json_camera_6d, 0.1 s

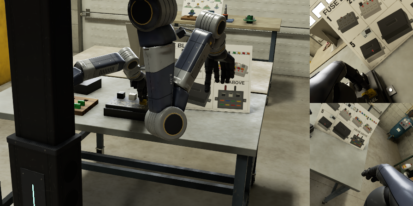R 186 -60 1416, -3 94 34, 44 -29 85, 96, tips 15 -12 123, 21 106 124, 4 106 125, -13 107 122, -28 104 102. L -52 -25 1829, 2 89 45, -25 44 -86, 12, tips 15 -33 123, 23 -60 126, 6 -61 125, -10 -43 56, -22 -42 51. Base. Camera 680, 3 -94 -34
{"right": {"position": [0.186, -0.060, 1.416], "rotation": [-0.897, -0.175, 0.406, 0.441, -0.290, 0.849], "gripper": 0.096, "thumb": [0.015, -0.012, 0.123], "index": [0.021, 0.106, 0.124], "middle": [0.004, 0.106, 0.125], "ring": [-0.013, 0.107, 0.122], "little": [-0.028, 0.104, 0.102]}, "left": {"position": [-0.052, -0.025, 1.829], "rotation": [0.968, 0.092, -0.235, -0.251, 0.439, -0.863], "gripper": 0.012, "thumb": [0.015, -0.033, 0.123], "index": [0.023, -0.060, 0.126], "middle": [0.006, -0.061, 0.125], "ring": [-0.010, -0.043, 0.056], "little": [-0.022, -0.042, 0.051]}, "base": [0.000, 0.000, 0.000]}

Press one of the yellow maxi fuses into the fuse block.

{"right": {"position": [0.186, -0.060, 1.416], "rotation": [-0.897, -0.175, 0.406, 0.441, -0.289, 0.850], "gripper": 0.096, "thumb": [0.015, -0.012, 0.123], "index": [0.021, 0.106, 0.124], "middle": [0.004, 0.106, 0.125], "ring": [-0.013, 0.107, 0.122], "little": [-0.028, 0.104, 0.102]}, "left": {"position": [-0.069, -0.046, 1.825], "rotation": [0.967, 0.092, -0.236, -0.252, 0.436, -0.864], "gripper": 0.018, "thumb": [0.015, -0.029, 0.124], "index": [0.024, -0.064, 0.126], "middle": [0.006, -0.064, 0.126], "ring": [-0.010, -0.042, 0.058], "little": [-0.021, -0.040, 0.053]}, "base": [0.000, 0.000, 0.000]}
